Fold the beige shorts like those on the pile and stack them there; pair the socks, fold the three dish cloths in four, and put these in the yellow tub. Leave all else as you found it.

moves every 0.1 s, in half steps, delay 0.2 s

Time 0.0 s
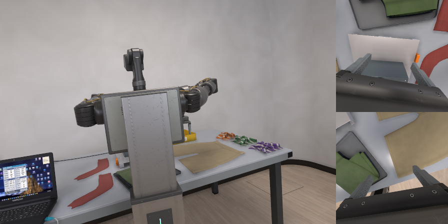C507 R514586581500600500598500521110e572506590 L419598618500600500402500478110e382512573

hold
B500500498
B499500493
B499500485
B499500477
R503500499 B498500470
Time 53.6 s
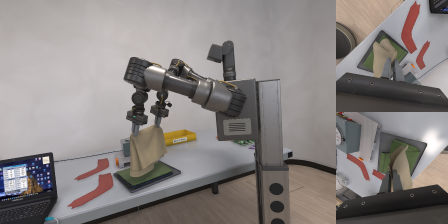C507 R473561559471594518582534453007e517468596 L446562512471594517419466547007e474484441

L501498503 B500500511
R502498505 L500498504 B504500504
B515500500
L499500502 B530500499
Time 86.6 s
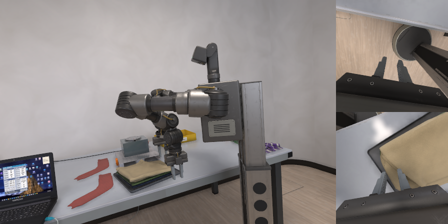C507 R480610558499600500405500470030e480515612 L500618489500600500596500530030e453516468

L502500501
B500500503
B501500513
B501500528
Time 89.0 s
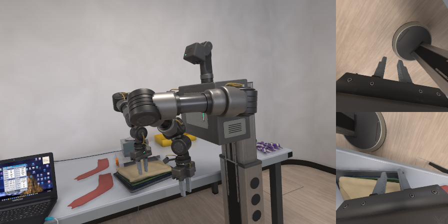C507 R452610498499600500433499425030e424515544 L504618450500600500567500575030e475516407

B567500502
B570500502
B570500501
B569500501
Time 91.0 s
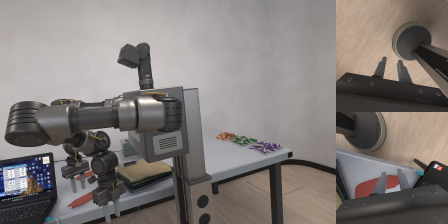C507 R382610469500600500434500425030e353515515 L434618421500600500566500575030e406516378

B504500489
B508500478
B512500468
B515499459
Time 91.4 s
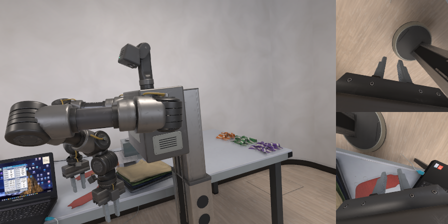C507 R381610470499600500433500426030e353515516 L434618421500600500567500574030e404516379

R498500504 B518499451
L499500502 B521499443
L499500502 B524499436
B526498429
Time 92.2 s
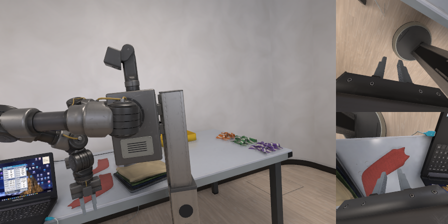C507 R369610500500600500413500450030e357515553 L404618437500600500587500550030e363516406

B531497415
B530497416
B530498420
B529498423
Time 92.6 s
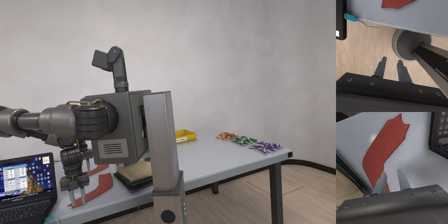C507 R367610524500600500404500472030e368515578 L385618455500600500596500528030e338516435

B527498427
B525498431
B523498440
B520499447
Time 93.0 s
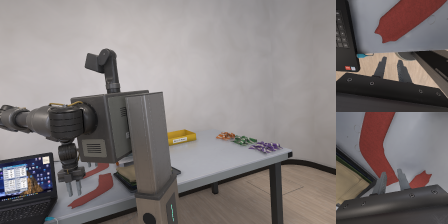C507 R370610547500600500400500495030e383515599 L372618476500600500600500505030e321516466

B516499456
R499500497 B513499464
B509499473
R499498497 B506499483
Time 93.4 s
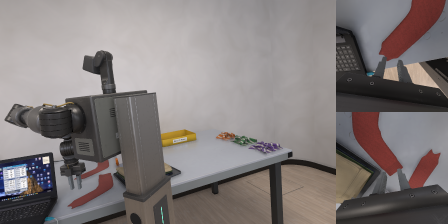C507 R375610562500600500401500510030e396515612 L366618491500600500599500490030e314516490

R499498497 L501500498
hold
hold
hold
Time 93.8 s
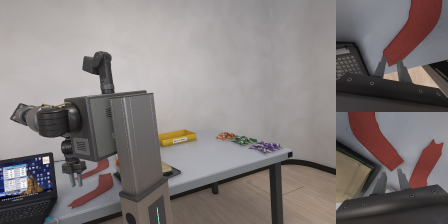C507 R377610567500600500401500516030e401515615 L365618497500600500599500484030e313516498

hold
R499502502 B500500500
R500512500 L501506498
R501522498 L504514495
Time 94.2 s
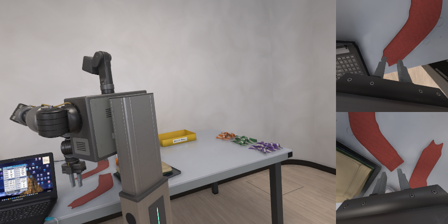C507 R377610566500600500401500516030e401515615 L365618496500600500599500484030e313516498

R500538500500498500500 L505524494500498500500
R499546502 L507530494
R499552502500498500500 L507532494500498500500
R500552500 L508532493500498500500
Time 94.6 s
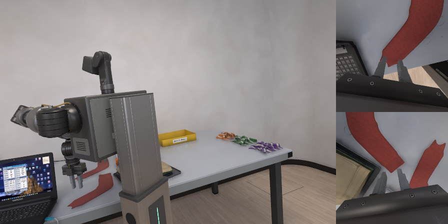C507 R377614566500600500401500515030e400518615 L365621496500600500599500485030e313519499

R498554499500498500500 L507532490
R498550499 L506532492500498500500
R500540500500498500500 L506526496
R499528502 L504518495
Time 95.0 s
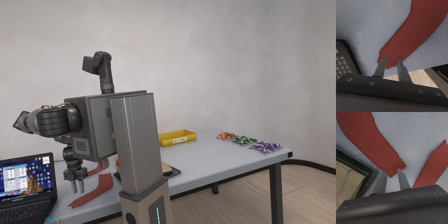C507 R377625567500600500401500514030e400528615 L367627494500600500599500486030e314527499

R500514500
L501502498
hold
hold
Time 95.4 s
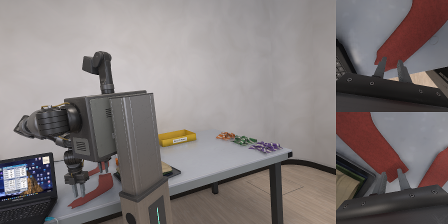C507 R376632567500600500401500513030e400533614 L368631494500600500599500487030e314532499

hold
R500506500 L500506500
R500514500 L500516500
R500522500 L500524500
R498526499 L500526500
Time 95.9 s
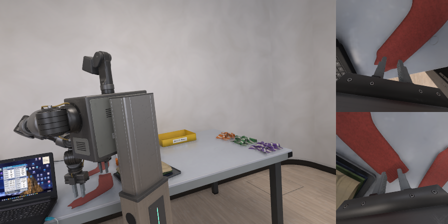C507 R376632567500600500401500513030e400533614 L368632494500600500599500487030e314532499

R498522499 L500520500
R500514500499500502500 L500512500
R500508500 L500506500
L500506500
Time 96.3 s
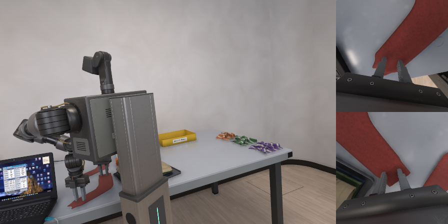C507 R376636567500600500401500513030e400537613 L368636494500600500599500487030e314537497

R500504500
R500504500 L500504500
R500506500 L500504500
R500506500 L500506500
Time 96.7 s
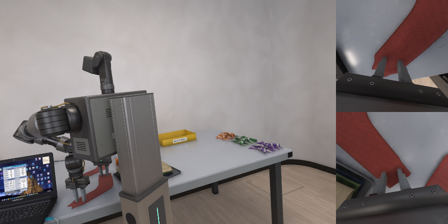C507 R376638567499600500401499513030e401538614 L368638494500600500599500487030e314539497

hold
R500506500 L500506500
hold
hold
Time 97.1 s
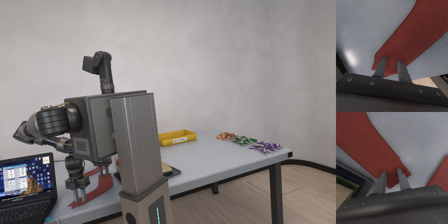C507 R376638567499600500401499513030e401538614 L368638494500600500599500487030e313539497

hold
R500504500500500500490 L500504500500500500490
R500504500500500500490 L500504500500500500490
R500504500500500500490 L500504500500500500490
R500504500500500500490 L498504499500500500490
R500504500500500500490 L498504499500500500490
R500504500500500500491 L498504499500500500494
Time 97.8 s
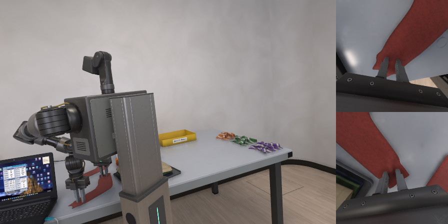C507 R376638567499600500401499513020e401539614 L368638494500600500599500487020e314539497

R500504500500500500495 L500504500498500499495
hold
hold
hold
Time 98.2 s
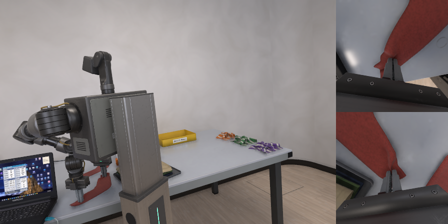C507 R376638567499600500401499513004e401539614 L368638494500600500599500487002e313539497

hold
hold
hold
hold
hold
R502506501
hold
R502504501
hold
hold
hold
hold
hold
hold
R500506500
hold
hold
R500504500
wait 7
R502506501
hold
R500504500
hold
hold
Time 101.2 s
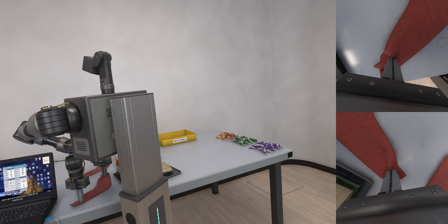C507 R376638567499600500401499513004e401539614 L368638494500600500599500487002e313539497

hold
hold
hold
hold
hold
hold
R502506501
hold
R500504500
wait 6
R502506501
hold
R500504500
hold
hold
R504488502 L502488501e500504496
R505468503 L504470502e496492498
R506446507 L504448506e501468507
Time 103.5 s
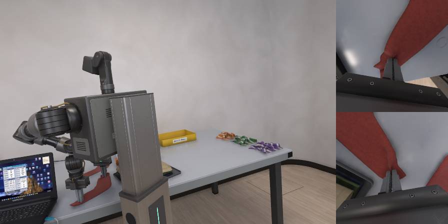C507 R376638567499600500401499513004e401538614 L368638494500600500599500487002e313539496

R506434511 L504434511
R503430517499500497500 L504430515501500503500
R501434521 L502434519
R498436528503500497500 L499436526502500501500
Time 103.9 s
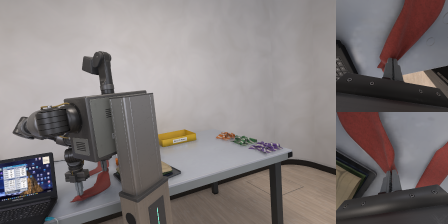C507 R377627568499600500401499513004e402531616 L368627495500600500599500487002e313533498

R496436533507500499500 L496436533503500499500
R493436543509500500500 L493438543
R492440551507498499500e519428507 L492440551503500499500
R491452558508500497500e516426503 L491450558504500500500
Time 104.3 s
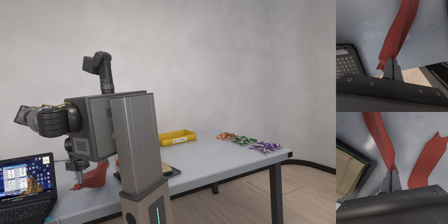C507 R377614574501600502401500513004e405520618 L368614501500600501599501487002e315518500

R489464561508500497500e513446500 L491462562505500498500
R489478561510500498500e515470505 L488478563505500498500
R488488565512500499500 L488488563505500498500
R489494566514500498500 L488494565506500501500
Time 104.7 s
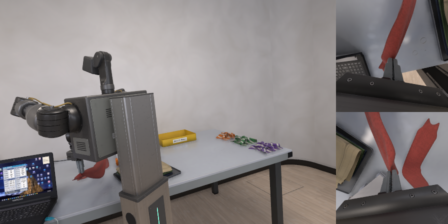C507 R375605586502600508401501513004e408507620 L366605513500600504599500487002e314507498

R489496567514500498500 L490494568507500499500e508494506
R489494572514500498500 L489494572507500499500
R488496574513500500500 L488494574507500499500
R487496576513500500500 L487496576507500499500
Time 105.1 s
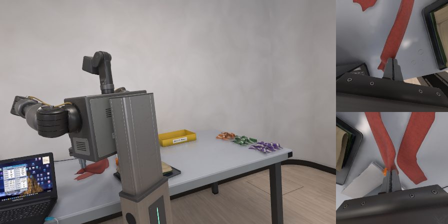C507 R372604599503599517401501513004e410505620 L364603526501600508599500487002e315505498

R487496576514500498500 L489496576507500499500
R488496578514500498500 L486498577507500499500
R486498577514500498500 L486498577507500499500
R486498577513500500500 L487498576507500499500
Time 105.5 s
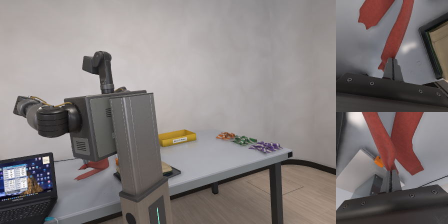C507 R370603615504597526401501513004e412505621 L361602542502599512599500487002e316506500

R486498573513500500500e494496495 L488498574506500501500
R486498573513500500500e494496495 L486500573506500501500
R485502570513500500500e493508497 L485502570507500499500
R483512569512500499500e495526502 L483510569507500499500
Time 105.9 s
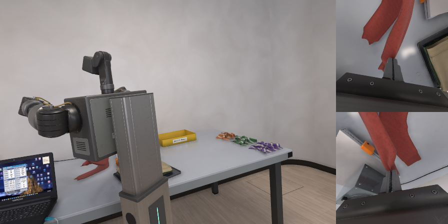C507 R367602630505594534401501513004e412505621 L358602557502599516599500487002e319507504

R483520565509500500500 L483520565
R486520553507500499500 L486522553
R492518536 L492518536502500501500
R494508517 L494508517
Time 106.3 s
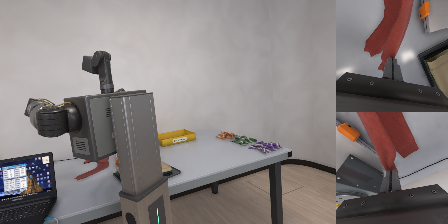C507 R364605644506591540401501513004e410508621 L355605570503598519599500487002e324510508

R498502504 L498502504
L501500498503500499500
hold
L500500500
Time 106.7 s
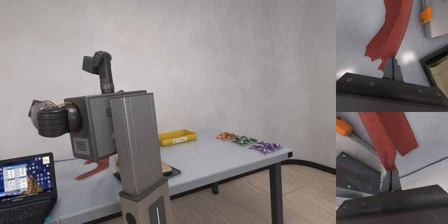C507 R363607647506591541401501513004e409511621 L354606574502598520599500487002e326513510

hold
hold
hold
hold
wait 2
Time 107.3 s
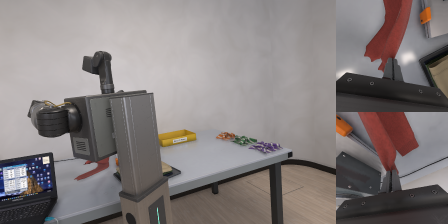C507 R363607647506591542401501513004e409511621 L354606574503598521599500487002e326513510

R504508500 L503508499
R507518499 L507518499
R509528500502500501500 L509530500
R506534501 L504536502
R500536500 L497538501
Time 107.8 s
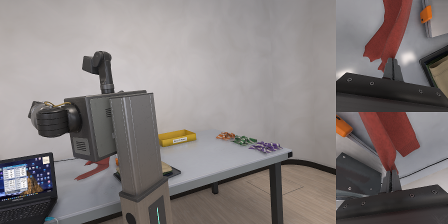C507 R364609647506591542401500513004e409512621 L355609574503598521599500487002e326514510

R489534499e494542499 L491536500
R478530501 L479530501
R471530504 L472530503
R467530505 L467530505
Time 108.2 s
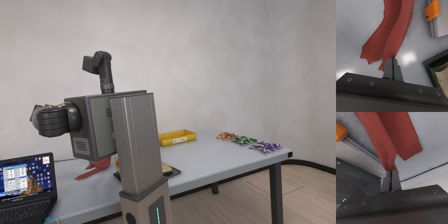C507 R362617647506591542401500513004e408520621 L353617574503598521599500487002e327521511

R468530503 L468530503
R471530504e483540483 L470530504
R472532503 L472530503
R474532503 L476532504
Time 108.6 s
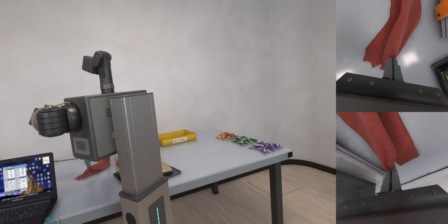C507 R357622648506591542401500513004e403525617 L348622575503598521599500487002e326524511

R472530503 L474530503
R472530503 L472532503
R474530503 L472530503
R472528503e478540468 L472530503
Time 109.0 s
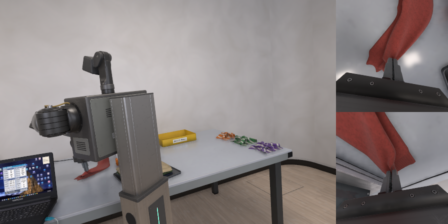C507 R351629649506591542401500513004e398532613 L342629576503598521599500487002e325529510

R474526503e478540466 L474528503
R479520503 L479524503
R484512501 L486516502
R492506498 L492508498
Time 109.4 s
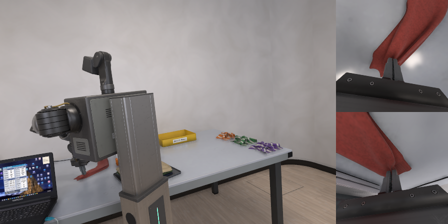C507 R346634650506591542401500513004e393540606 L337635576503598521599500487002e326534510

R497502501 L498502499
hold
hold
hold
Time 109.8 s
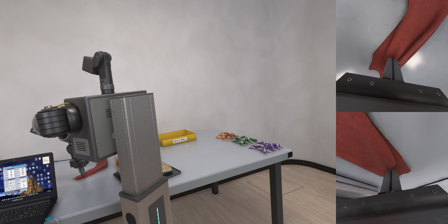C507 R344636650506590542401500513004e390543602 L336636576503598521599500487002e326535510

hold
R500502500 L500502500
R500504500 L500506500
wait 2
R500502500
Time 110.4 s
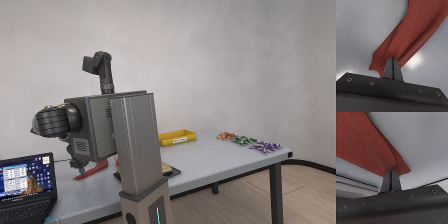C507 R344636650506590542401500513004e390544602 L336637576503598521599500487002e326536510

hold
hold
R500502500500500500532 L500502500500500500538
hold
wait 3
